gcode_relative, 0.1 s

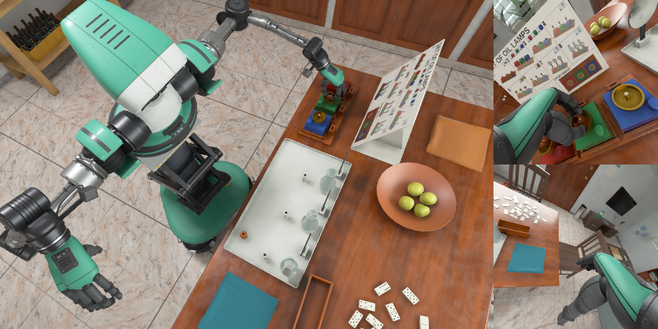R 397 -417 435, -1 -1 -100, 94 -34 -1, 96, tips 15 -12 123, 21 106 124, 4 106 125, -13 107 122, -28 104 102. L 431 550 102, -1 -2 -100, -98 -21 1, 21, tips 15 -27 125, 24 -63 126, 6 -64 125, -10 -43 56, -22 -42 51. Base. Camera 755 -260 1092, -36 31 -88, 78 62 -10

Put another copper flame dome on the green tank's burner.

T2 G91 G1 X0.5 Y-4.9 Z7.4 A0.0 B0.0 C0.0 S25.4
T2 M100 (thumb) 0.0 1.1 0.0
